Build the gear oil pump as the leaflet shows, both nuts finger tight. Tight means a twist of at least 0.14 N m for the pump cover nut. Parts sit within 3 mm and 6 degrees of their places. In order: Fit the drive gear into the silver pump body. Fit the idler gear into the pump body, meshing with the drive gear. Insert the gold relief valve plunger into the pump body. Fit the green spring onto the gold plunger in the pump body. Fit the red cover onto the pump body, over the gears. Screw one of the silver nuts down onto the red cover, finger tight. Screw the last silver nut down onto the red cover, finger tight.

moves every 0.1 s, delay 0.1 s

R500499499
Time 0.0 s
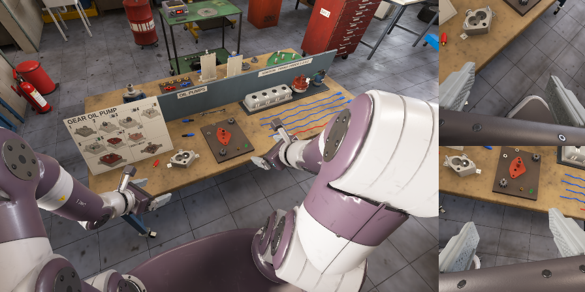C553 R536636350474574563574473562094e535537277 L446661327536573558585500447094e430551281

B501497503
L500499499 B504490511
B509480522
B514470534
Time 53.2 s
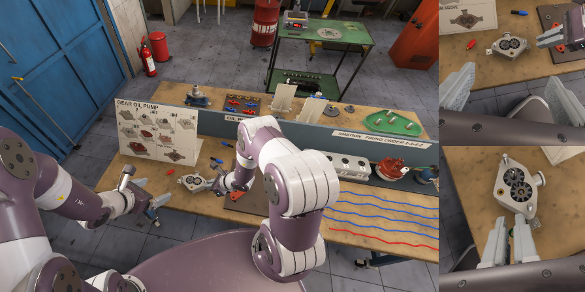C553 R483704352442577528544501590012e520591327 L446660327536573558585500447094e430550280

R456509510500490501500
R470515506500492501500
R485518502500494501500
R495515500
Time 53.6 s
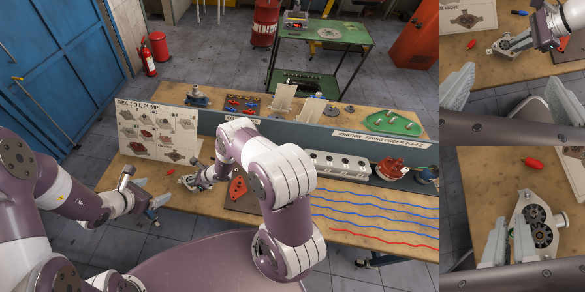C553 R465708356438576518530501595012e509597330 L446660327536573558585500447094e431550280

R500508499501499500500
R501503500
R501501499
R500501499
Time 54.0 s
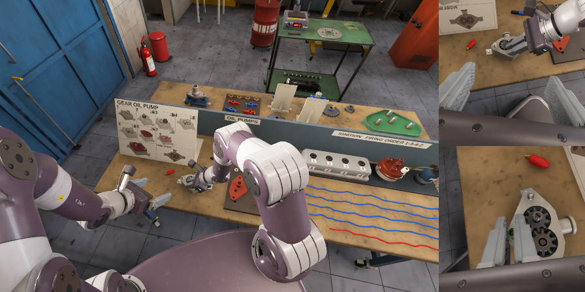C553 R463712357437576517527501596012e508601331 L446660326536573558585500447094e430549280

hold
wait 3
R501499499
hold
R501499498
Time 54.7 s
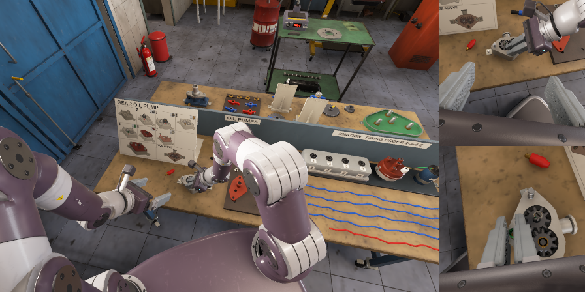C553 R463713357437576517527501596012e508602331 L446660327536573558585500447094e430550280

hold
R501499499
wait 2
R501500500
R502501500
R502503500
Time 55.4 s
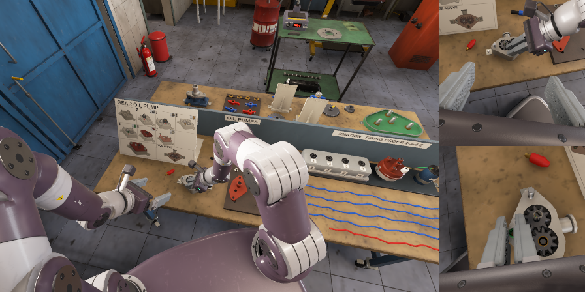C553 R464713357437576517527501596012e508602331 L446660327536573558585500447094e430550280

R501504500
R500505500
R501507500
R501509500
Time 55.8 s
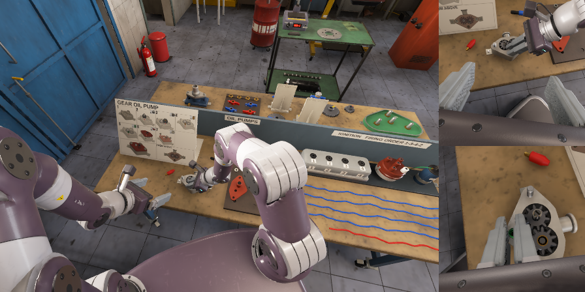C553 R464714357437576517527501596012e508603332 L446660327536573558585500447094e430550281

R501508500
hold
hold
R500502500500500499510
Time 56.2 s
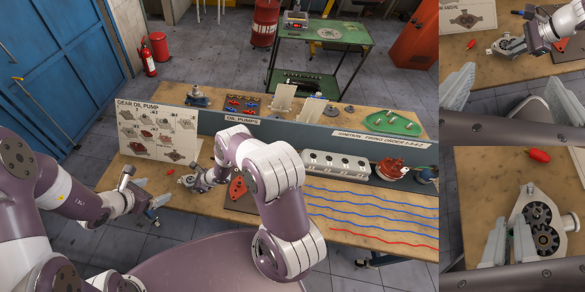C553 R464716357437576517527501596012e508605332 L446660327536573558585500447094e430550280

R500501500500500499509
R500499500
R500493500
R501490499
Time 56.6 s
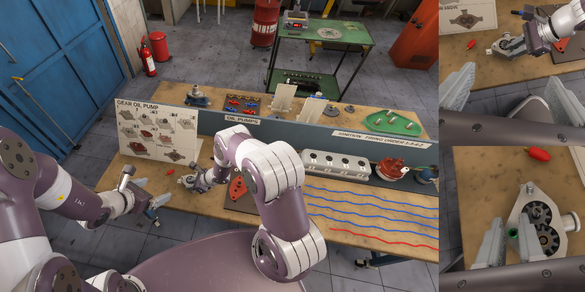C553 R464716357437576517527501596021e508605331 L446660327536573558585500447094e430550280

R501490498
R501492499
R500495500
hold
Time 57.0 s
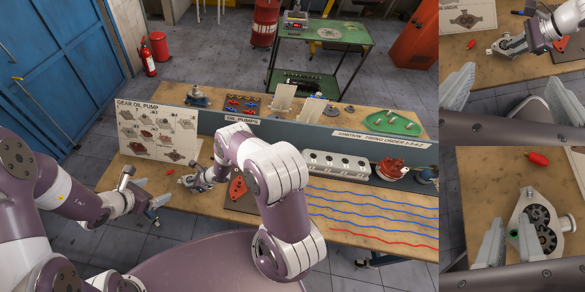C553 R464712357438576517527501596021e508601331 L446660327536573558585500447094e430550280

hold
R500499499500500500479
hold
hold
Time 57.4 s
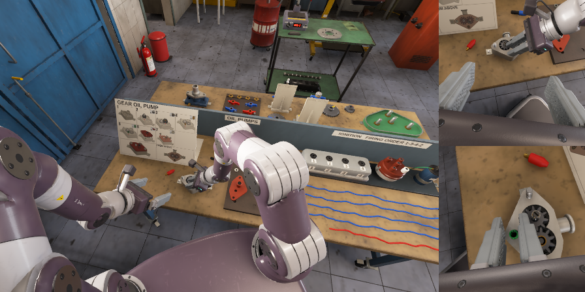C553 R464712357438576517527501596007e508601331 L446660327536573558585500447094e430550280

hold
R501501499
R500503499
R500505499
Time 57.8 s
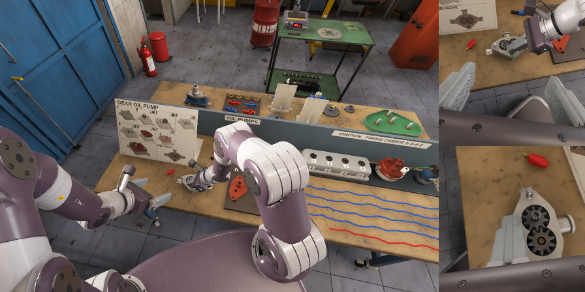C553 R464712357438576517527501596000e508601331 L446660327536573558585500447094e430550280

R500505499
R500505500
R501507499
R501509499
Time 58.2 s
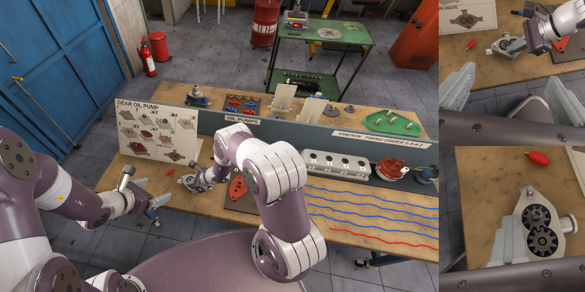C553 R464714358437576517527501596000e508604332 L446660327536573558585500447094e430550281

R501509499
R501508499
hold
R501505498
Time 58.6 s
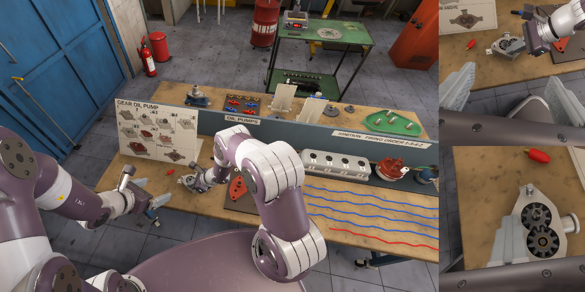C553 R464716357437576517527501596000e508605332 L446660327536573558585500447094e430550280

hold
hold
hold
Re502504495
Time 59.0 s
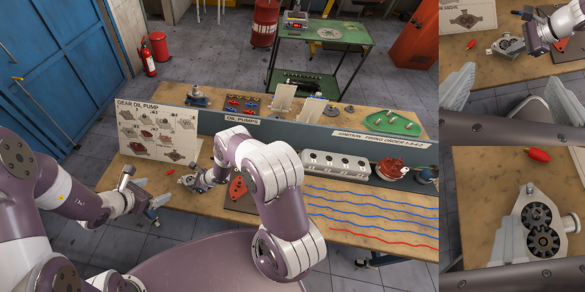C553 R464717357437576517527501596000e508606332 L446660327536573558585500447094e430550280

Re506507489
Re508508484 Le502501497
Re508509482 Le501500500
hold
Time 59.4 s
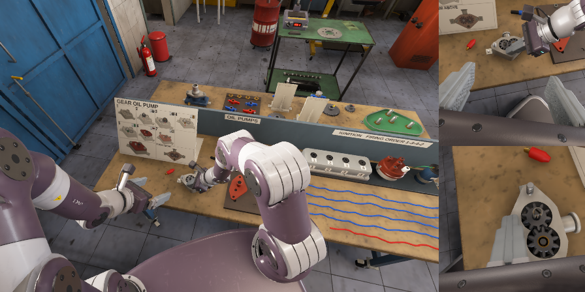C553 R463715357437576517527501596000e511606326 L446658327536573558585500447094e431548280

R501498499500500499528
R502488498e506493486 Le500500501
R504478498503495497500
R510474497509486491500
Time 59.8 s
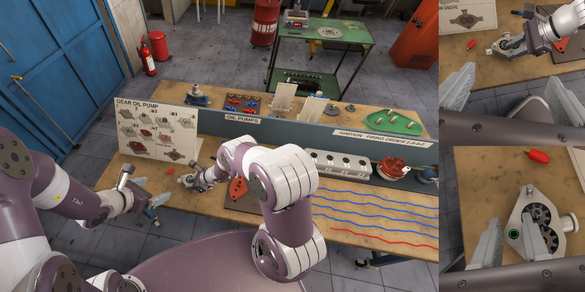C553 R464712356438576517526500596028e512605322 L446658326536574557585500447094e431548279

R519479497513479485500
R528489498515476483500
R535497499514476482500
R537501498512475482500
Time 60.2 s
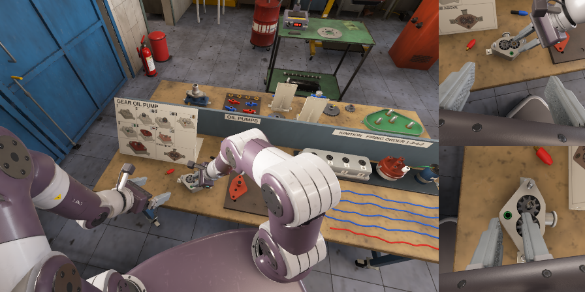C553 R475705356451586515491478597028e516593319 L446658327536573558585500447094e431548280

R539502498511474482500
R539502498509474482500
R541502498508474482500
R543501500506474483500
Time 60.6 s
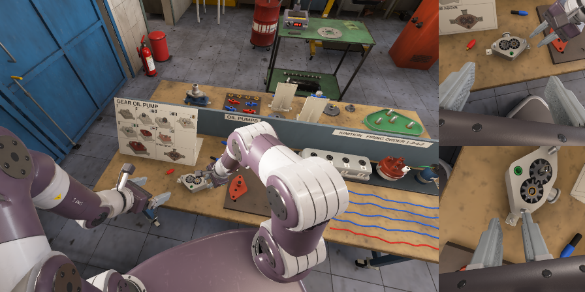C553 R491706356469594512451473583028e519589321 L446658327536573558585500447094e430548279

R544501502504474483500
R545501503502473483500
R545501503500473484500
R543501504498474485500
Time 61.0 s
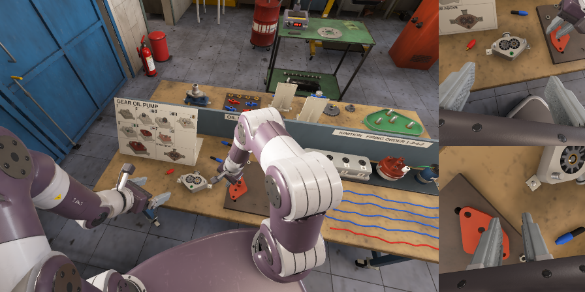C553 R506706357484598508422482560028e521585327 L446658327536573558585500447094e430548279

R539500503497476487500
R532500502496479489500e505495531
R523500500497486492500e504498521 Le500501500
R512500499499493496500
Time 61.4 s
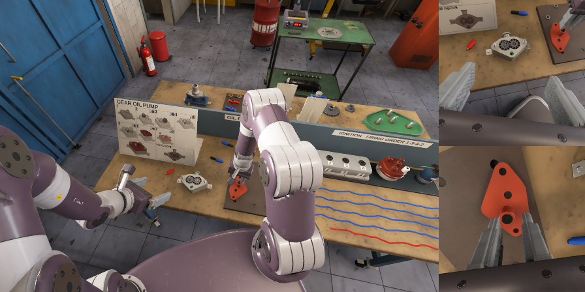C553 R521708358499600500405499531028e524582342 L446659326536573558585500447094e430549280

hold
hold
hold
hold
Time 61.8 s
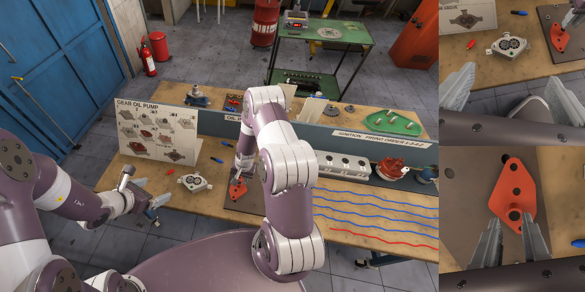C553 R522708359500600500404500529028e525582343 L446659326536573558585500447094e430549279

hold
R499500499
hold
hold
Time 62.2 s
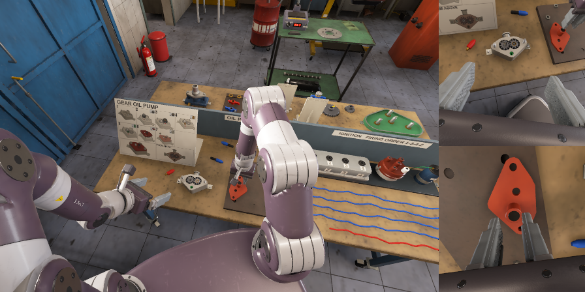C553 R522708358500600500404500529028e524582343 L446659326536573558585500447094e430549279

hold
R500508501499499500520
R499518502
R499524502
R500523500
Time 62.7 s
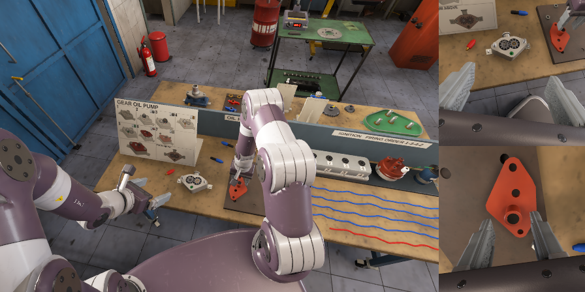C553 R522712359500600499404501528048e524586344 L446659327536573558585500447094e430549279

R500518499
R500513499
R500506499
hold
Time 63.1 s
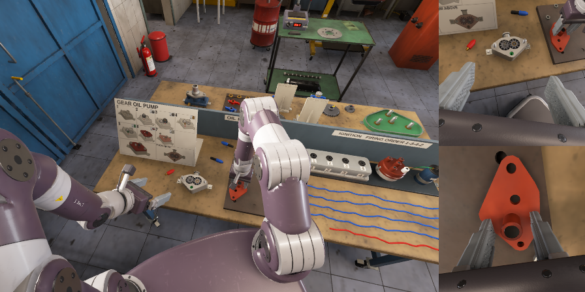C553 R522721359500600499404501528048e524594347 L446659326536573558585500447094e430549279

hold
hold
hold
R500499500500500500469
hold
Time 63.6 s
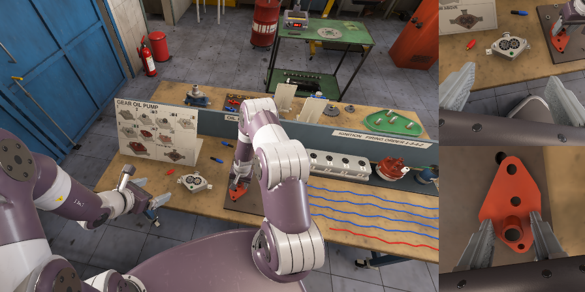C553 R522721359500600499404501528048e524594347 L446659326536573558585500447094e430549279

hold
hold
R500493499
R500481499501501500500
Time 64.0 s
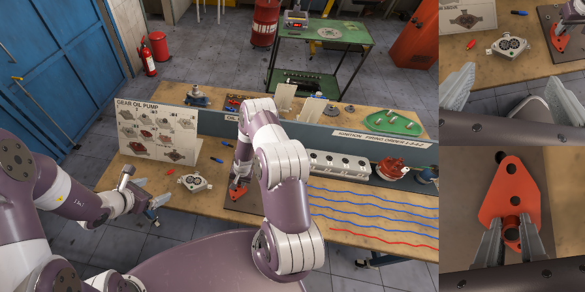C553 R522720359500600499404501528023e524594347 L446659326536573558585500447094e430549279

R494470500501510500490
R482463502500523501500
R468467505500533501500
R455480509500538501500
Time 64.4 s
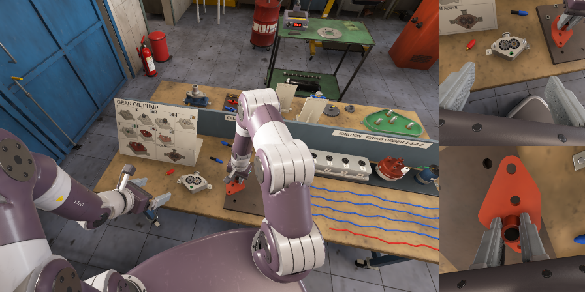C553 R515707361500600500416500554023e519582342 L446659327536573558585500447094e430549279

R447492510500539501500
R445497511500539501500
R445498511500539501500
R445498511500539501500
